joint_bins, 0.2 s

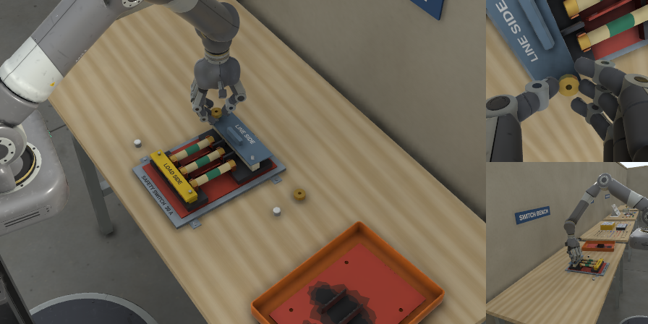R joints -2 47 20 99 -32 47 -143, 585 170 967, -6 2 -100, -95 31 6, 24, tips 0 -22 175, 30 18 177, 0 25 179, -30 17 177. Torso joints 909. Base. Camera 136 -1093 2293, 25 61 -75, 91 -42 -4

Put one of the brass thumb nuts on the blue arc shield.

128 129 128 128 128 128 128 16 128 128 128 128 128 128 128 128 128 128 128 128 128 128 128 128
